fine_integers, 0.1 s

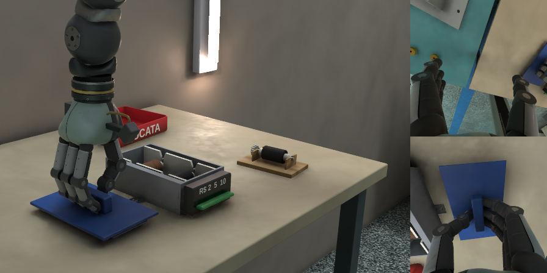R 567 59 38, 1 4 -100, 26 97 4, 11, tips 0 -16 144, 23 13 146, 0 13 146, -23 13 146. L 591 319 160, 0 0 -100, 0 -100 0, 126, tips 0 76 145, 23 -74 147, 0 -74 147, -23 -74 147. Base. Camera 66 740 401, 40 -86 -31, -90 -43 3
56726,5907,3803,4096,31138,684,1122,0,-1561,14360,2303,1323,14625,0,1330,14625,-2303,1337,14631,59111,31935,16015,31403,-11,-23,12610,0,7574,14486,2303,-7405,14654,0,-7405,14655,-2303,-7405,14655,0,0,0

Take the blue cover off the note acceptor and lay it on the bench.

56720,5894,3232,4093,31119,696,0,0,1755,12224,2303,-822,13632,0,-815,13634,-2303,-806,13646,59056,32025,15968,31412,-6,-10,12610,0,7574,14486,2303,-7405,14655,0,-7405,14655,-2303,-7405,14655,-1,1,3
